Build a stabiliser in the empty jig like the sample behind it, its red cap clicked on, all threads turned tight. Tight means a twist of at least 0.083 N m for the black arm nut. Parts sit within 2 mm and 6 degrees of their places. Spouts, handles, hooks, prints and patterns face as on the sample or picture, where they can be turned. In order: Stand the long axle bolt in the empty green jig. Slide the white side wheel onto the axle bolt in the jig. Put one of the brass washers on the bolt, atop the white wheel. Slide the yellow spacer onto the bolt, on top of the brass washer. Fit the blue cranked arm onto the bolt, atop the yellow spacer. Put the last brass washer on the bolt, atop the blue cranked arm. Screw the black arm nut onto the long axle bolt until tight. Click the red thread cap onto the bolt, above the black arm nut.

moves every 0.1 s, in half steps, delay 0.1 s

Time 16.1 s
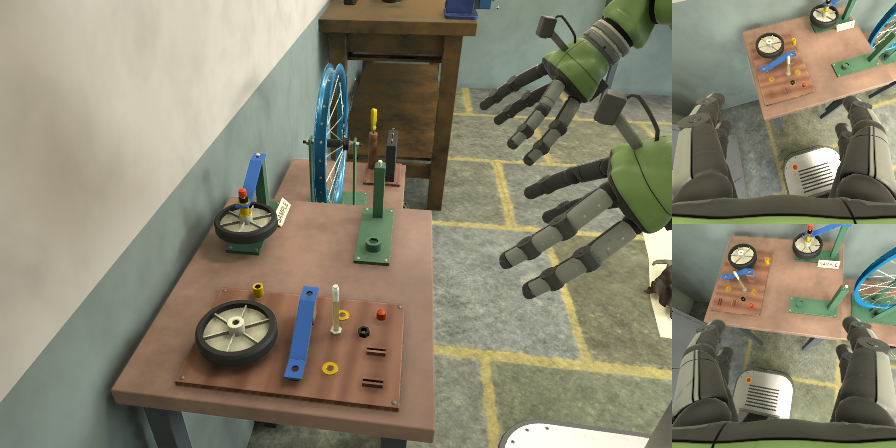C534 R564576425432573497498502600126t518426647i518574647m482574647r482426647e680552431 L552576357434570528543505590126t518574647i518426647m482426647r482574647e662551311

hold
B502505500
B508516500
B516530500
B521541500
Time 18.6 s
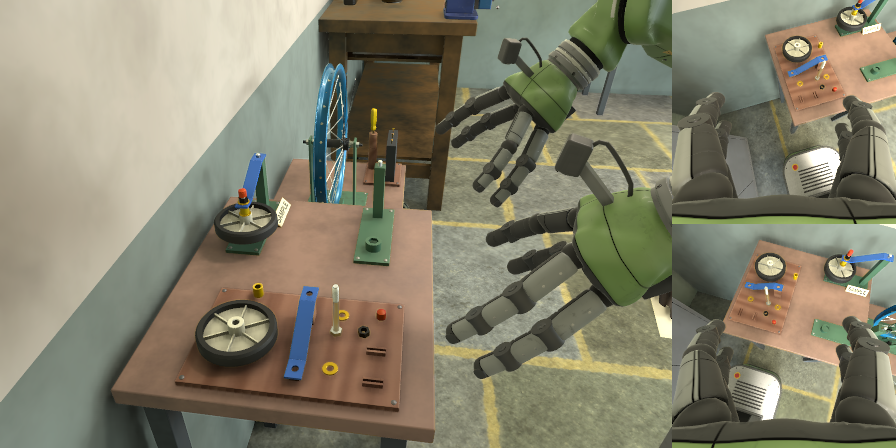C534 R544577401433574493478490597126t518426647i518574647m482574647r482426647e658555405 L536576334434570528543505590126t518574647i518426647m482426647r482574647e645551288

R477508493520466499500
R477508493520466499500
R477506493520466499500
R477506491520466499500
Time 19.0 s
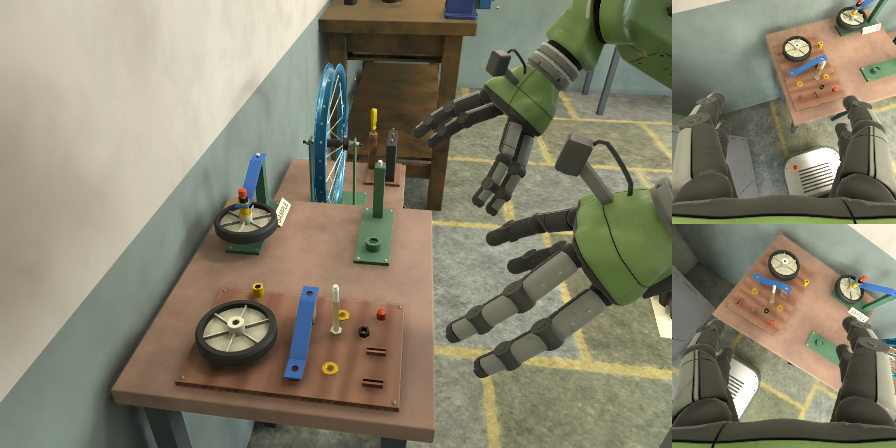C534 R539578400436576488455476586126t518426647i518574647m482574647r482426647e650559404 L536576335434570528543505590126t518574647i518426647m482426647r482574647e645551288

R477506491520466497500
R477506493520468497500
R477506493520468499500
R477508493520466499500
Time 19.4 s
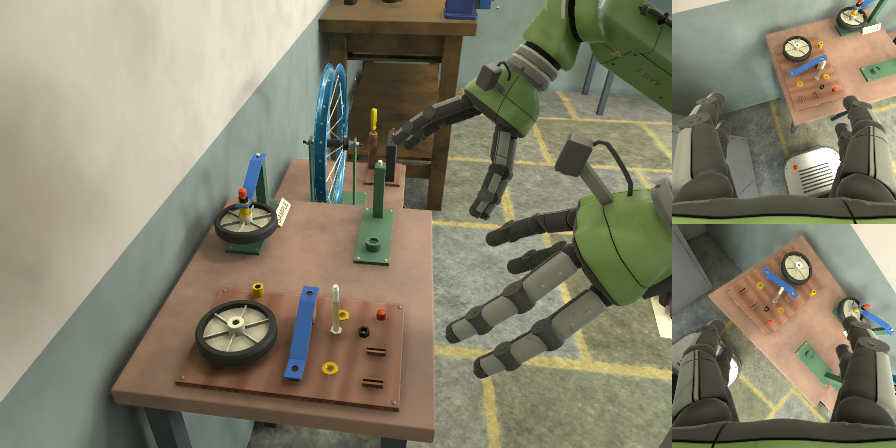C534 R534580398441579484436465568126t518426647i518574647m482574647r482426647e641562405 L536576334434570528543505590126t518574647i518426647m482426647r482574647e646551288

R477506493520466499500
R477506491518466500500
R477506491520466499500
R477506491520466497500
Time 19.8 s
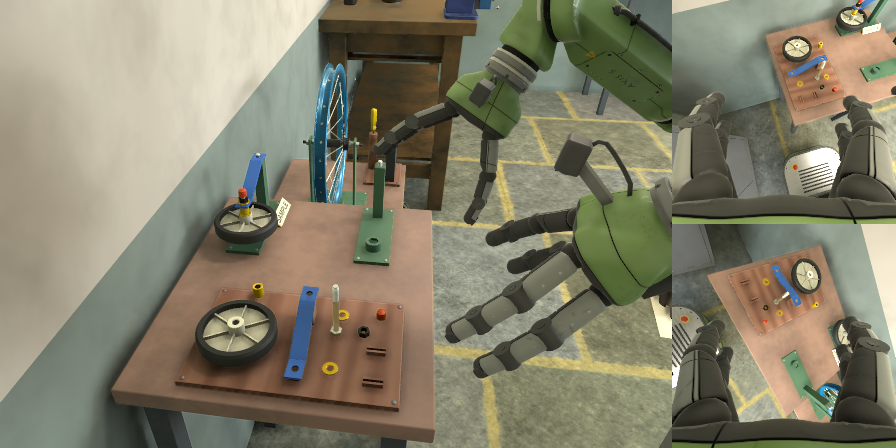C534 R530582396445582482421457544126t518426647i518574647m482574647r482426647e633564405 L536576334434570528543505590126t518574647i518426647m482426647r482574647e646551288

R479506491520466497500
R477506493520466499500
R477506493520466499500
R477506493520468499500
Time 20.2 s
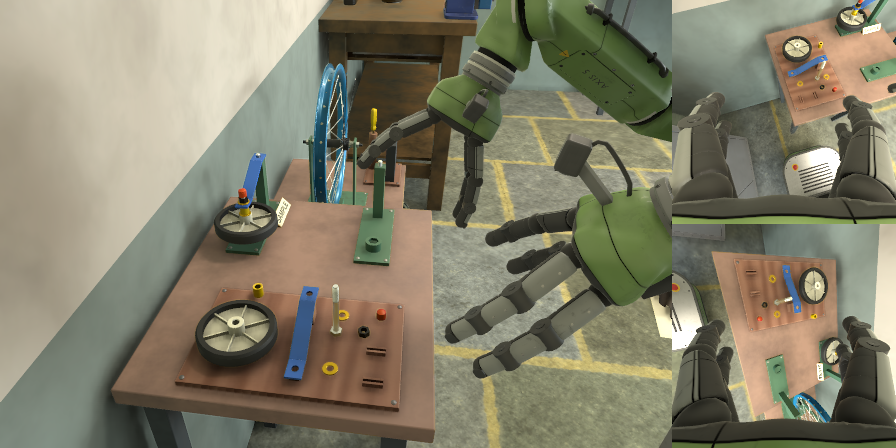C534 R525583394451585481413454516126t518426647i518574647m482574647r482426647e624565406 L536576334434570528543505590126t518574647i518426647m482426647r482574647e646551288

R479506491520468499500e460508501
R479506491520466499500e460508499
R477506491520466499500e460504499
R477506491520466499500e462500499
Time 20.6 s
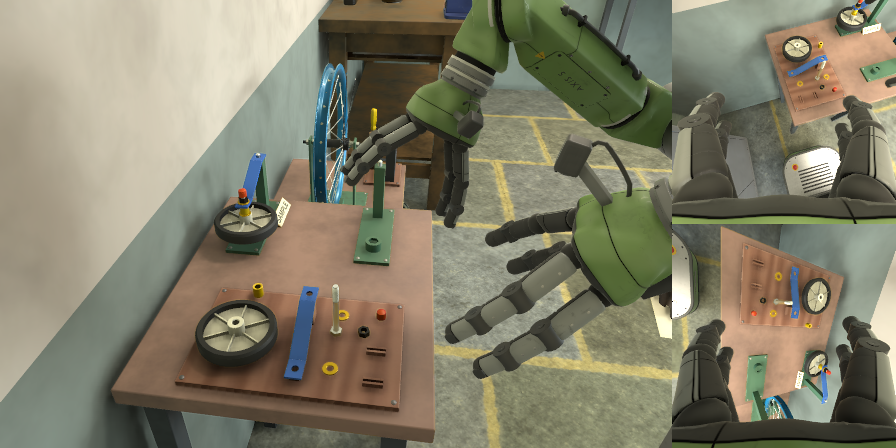C534 R520585393456588483412454488126t518426647i518574647m482574647r482426647e615566406 L536576335434570528543505590126t518574647i518426647m482426647r482574647e645552288

R479506491520466499500e463500497
R479506493520466499500e461502497 Le500500500
R477506491520468499500
R477506491520468499500
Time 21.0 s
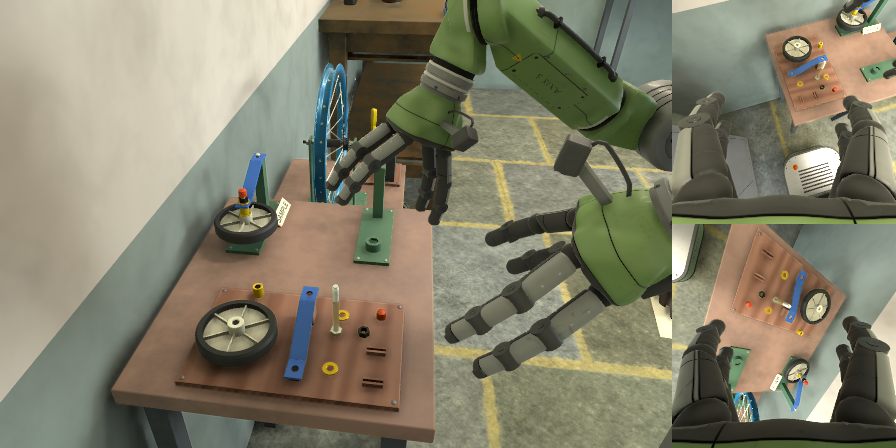C534 R515586391461591486418458460126t518426647i518574647m482574647r482426647e607567405 L536576334434570528543505590126t518574647i518426647m482426647r482574647e645552288

R479506491520466497500
R479506493520466499500
R479506491520466499500
R479506491520466499500
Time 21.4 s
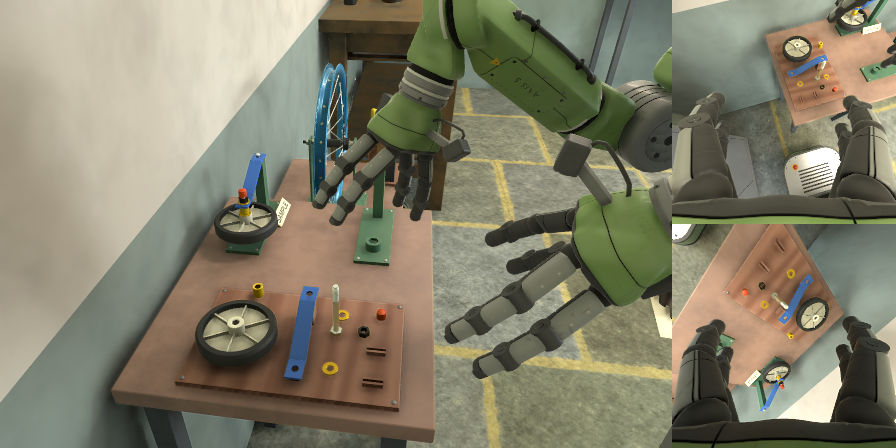C534 R511588389465593490431467435126t518426647i518574647m482574647r482426647e600566404 L536576334434570528543505590126t518574647i518426647m482426647r482574647e645552288

R479506491520468499500
R479506491520468499500
R479506491520466499500
R479506493520466499500
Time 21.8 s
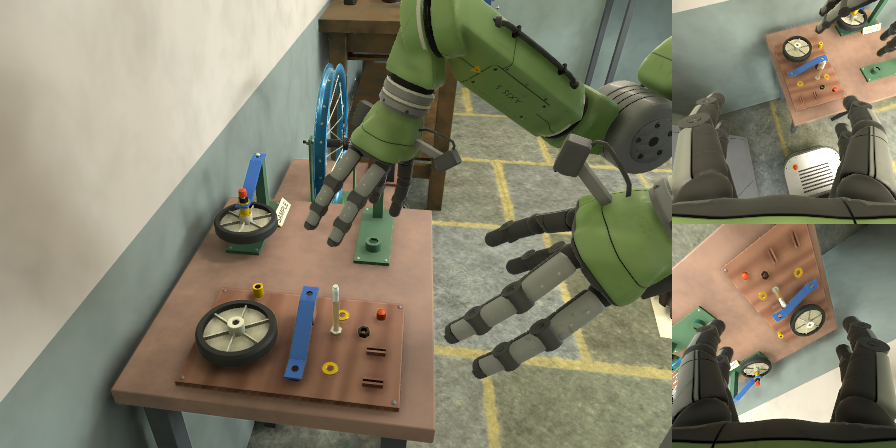C534 R506589387467594496449479416126t518426647i518574647m482574647r482426647e593566402 L536576334434570528543505590126t518574647i518426647m482426647r482574647e645552288

R481506491520466499500
R481506491520466499500t500503500i500497500m500497500r500502500
R481506493518468500500t500508500i500492500m500492500r500508500
R483504492516472500500t500512500i500488500m500488500r500512500
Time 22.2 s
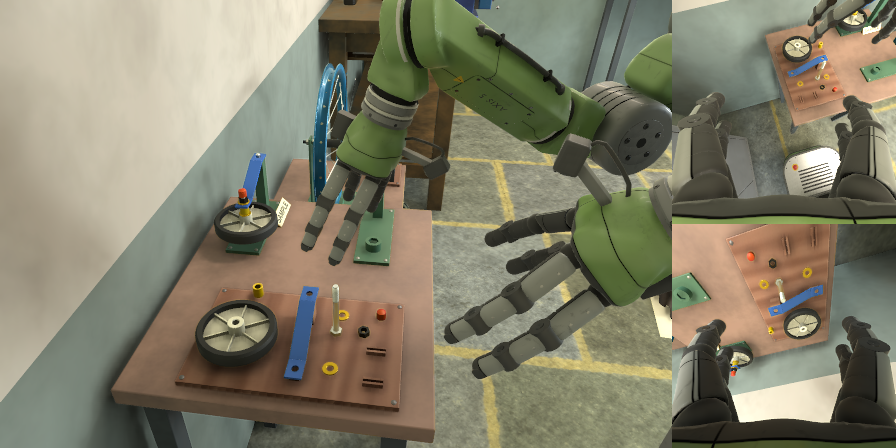C534 R501591385468595502472492404125t518430647i518570647m482570647r482429647e588565400 L536576334434570528543505590126t518574647i518426647m482426647r482574647e645552288

R487504494514478500500t500511500i500489500m500489500r500511500
R492502497510486501500t500508500i500489500m500489500r500511500
R496500499504492501500t500506500i500489500m500489500r500511500
Rt500505500i500489500m500489500r500511500
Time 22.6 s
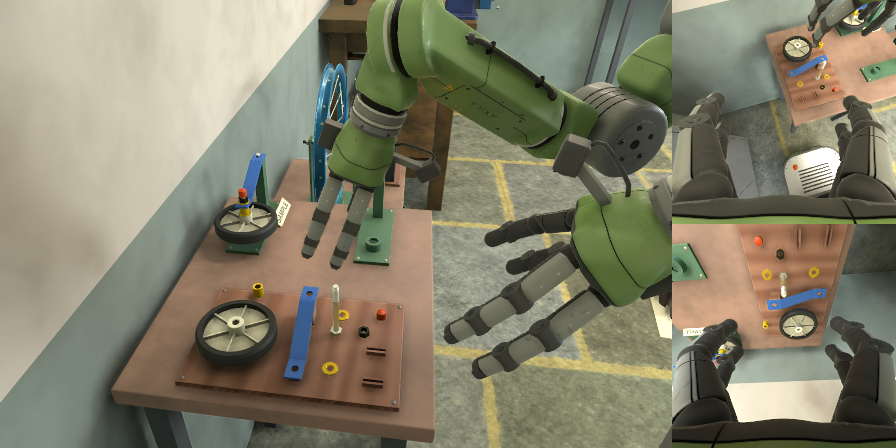C534 R499592384468595505483500401098t518442647i518556647m482556647r482444647e586565399 L536576334434570528543505590126t518574647i518426647m482426647r482574647e645552288

R500498500500498500500t500505500i500489500m500489500r500511500
Rt500507500i500489500m500489500r500511500
Rt500508500i500489500m500489500r500511500
R502500502t500509500i500489500m500489500r500511500
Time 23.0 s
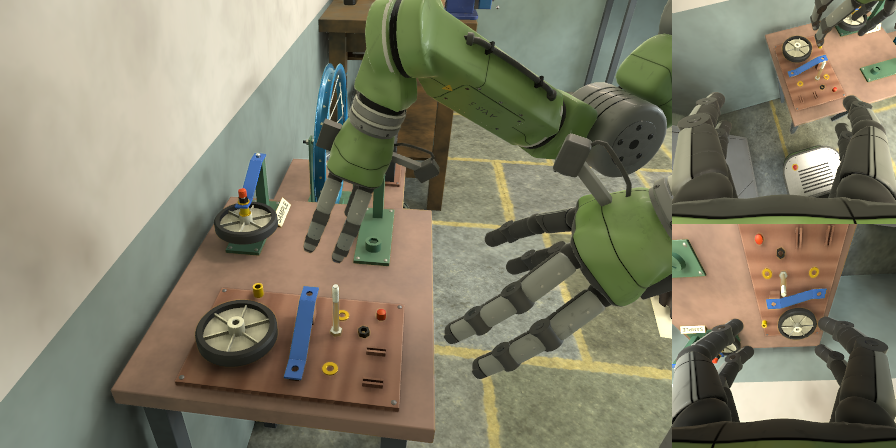C534 R499591384468595505484500401077t518450647i518543647m482543647r482457647e586565399 L536576334434570528543505590126t518574647i518426647m482426647r482574647e645552288

Rt500509500i500488500m500488500r500512500
Rt500509500i500488500m500488500r500512500
Rt500508500i500488500m500488500r500512500
Rt500511500i500487500m500487500r500513500
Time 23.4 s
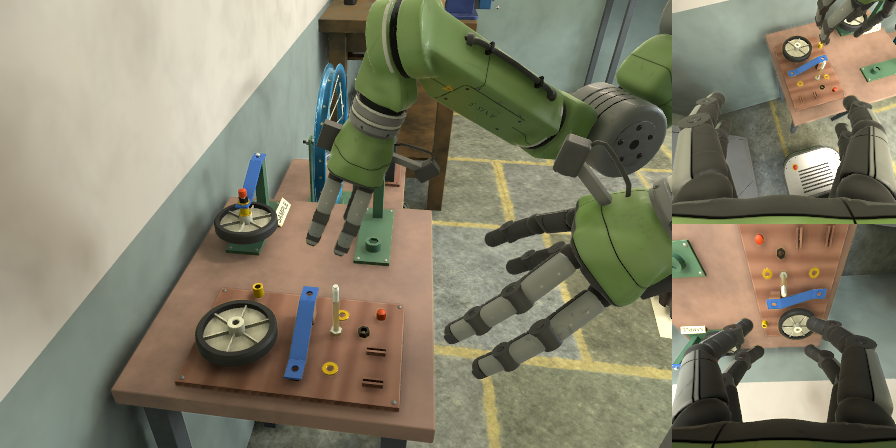C534 R499592385468595505484500401053t518461647i518530647m482530647r482470647e586565399 L536576334434570528543505590126t518574647i518426647m482426647r482574647e645552288

Rt500512500i500494500m500494500r500506500
Rt500512499i500494499m500494499r500506499
Rt500512499
Rt500509497i500484495m500484495r500516495
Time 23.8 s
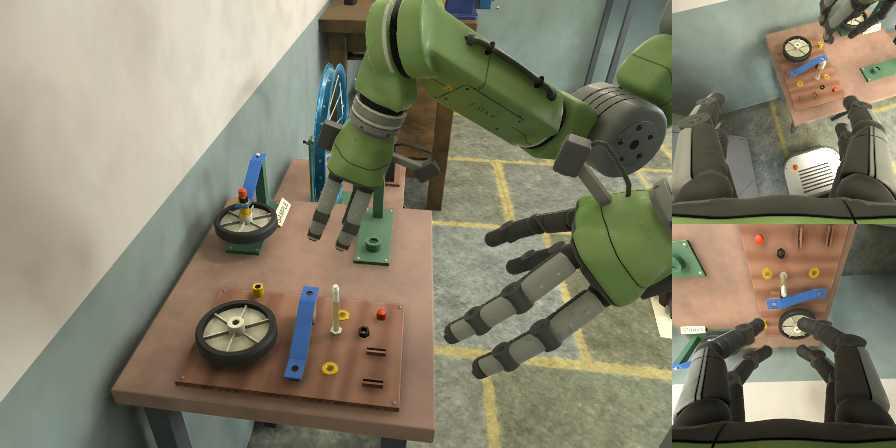C534 R499592384468595505484500401031t518475646i518521646m482521646r482478647e586565399 L536576334434570528543505590126t518574647i518426647m482426647r482574647e645552288

Rt500499500i500499500m500499500r500501500
R502500500t500502501i500501501m500501501r500499501
R502510500t500509498i500491497m500491497r500509497e500514500 L502510500
R502526502t500501501i500503501m500503501r500497501e500530500 L502528500e502524500
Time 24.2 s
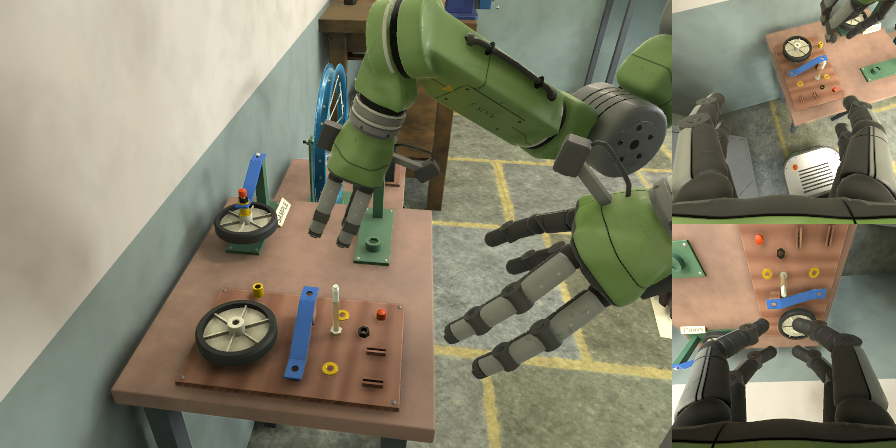C534 R499592384468595505484500401021t518480646i518517646m482517646r482483646e586566399 L536577334434570528543505590126t518574647i518426647m482426647r482574647e645552288

R500542502t500502499i500498499m500498499r500502499e500546500 L502544502e500540500
R500550500t500497501i500508502m500508502r500492502e500552500 L500550502e500548498
R502556500e502554500 L500554502e500552500
R502552500t500499501e502550500 L500552500e502548500
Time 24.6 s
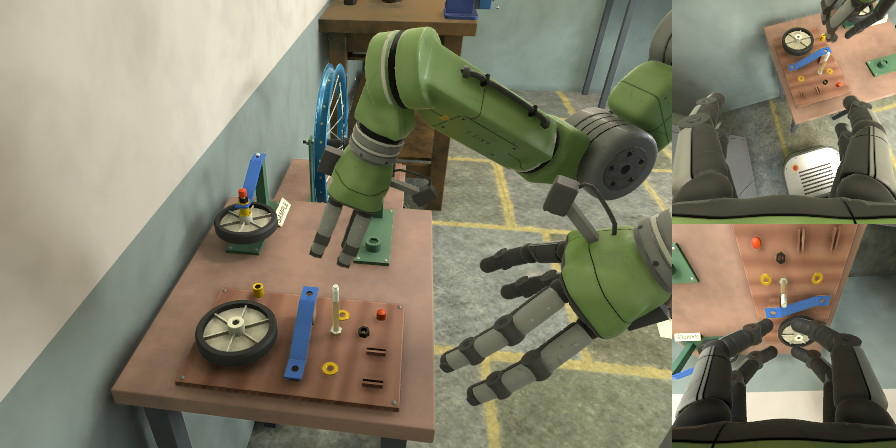C534 R499603384468595505484500401021t518481646i518518646m482518646r482482646e586576399 L536587334434570528543505590126t518574647i518426647m482426647r482574647e646562288

R502542502e500546500 L502540500e500546500
R500524502e498532498 L504526499e498534500
hold
R502500500
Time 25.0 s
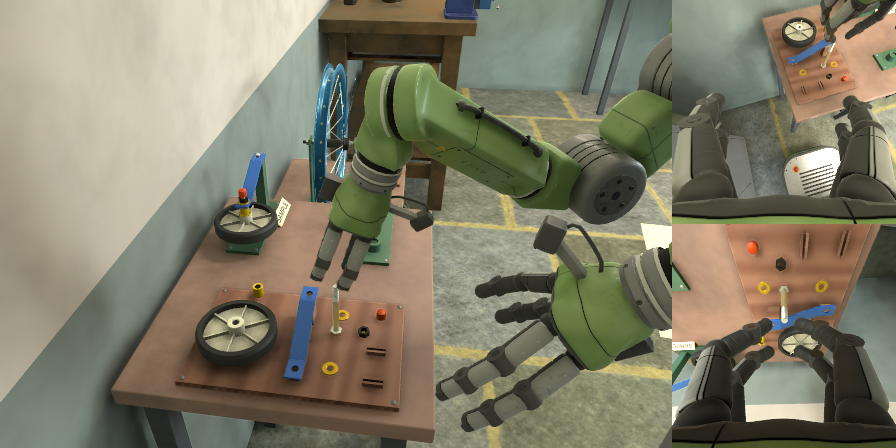C534 R499609385468595505484500401024t518480647i518520646m482520646r482480646e586583399 L536593334434570528543505590126t518574647i518426647m482426647r482574647e646569288

hold
hold
hold
R498516500
R494532501
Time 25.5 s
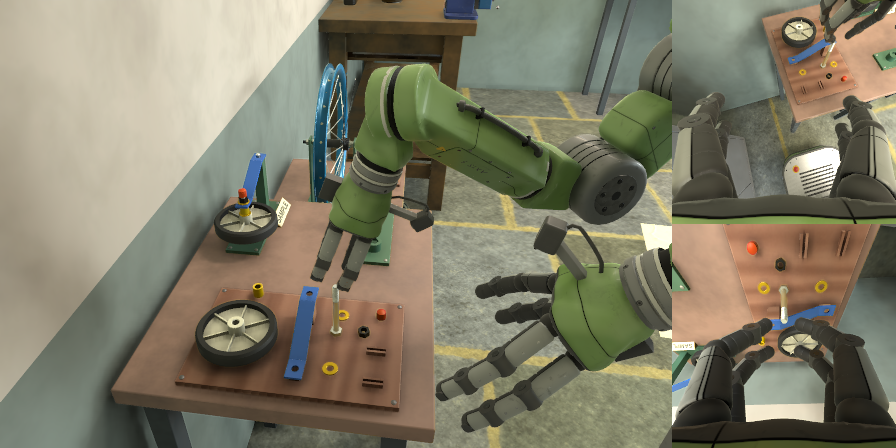C534 R499609384468595505484500401024t518480647i518520646m482520646r482480646e586583399 L536593334434570528543505590126t518574647i518426647m482426647r482574647e646569288

R490540501
R490538501t500503500i500498500m500498500r500502500 L500498502
R492532501t500505500i500496500m500496500r500504500
R494526503t500505500
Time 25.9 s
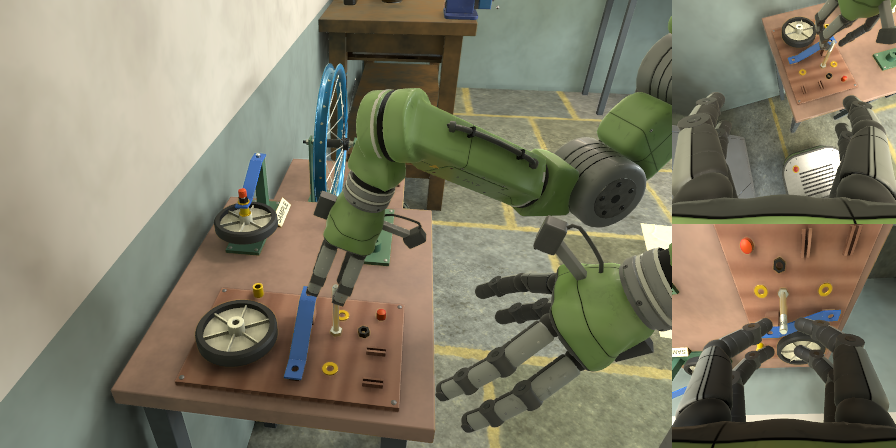C534 R497617385468595505484500401022t518481647i518519646m482519646r482481646e587584399 L536593334434570528543505590126t518574647i518426647m482426647r482574647e645569288

R496514503t500505500i500496500m500496500r500504500 L502500500
R500504500t500505500i500496500m500496500r500504500
Rt500505500i500496500m500496500r500504500
Rt500505500i500496500m500496500r500504500
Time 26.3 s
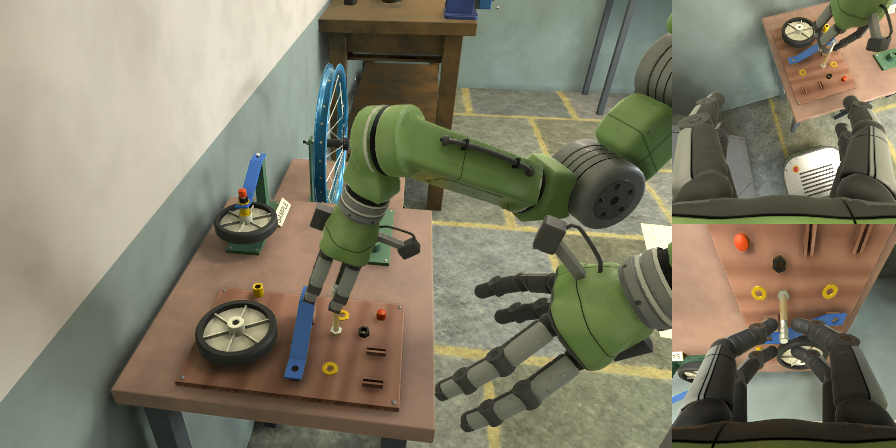C534 R496620385468595505484500401010t518488647i518514646m482514646r482485646e587585399 L536593334434570528543505590126t518574647i518426647m482426647r482574647e646569288

Rt500505500i500496500m500496500r500504500
Rt500501500i500501500m500496500r500504500
Rt500499500m500496501r500504501
Rm500496500r500504500
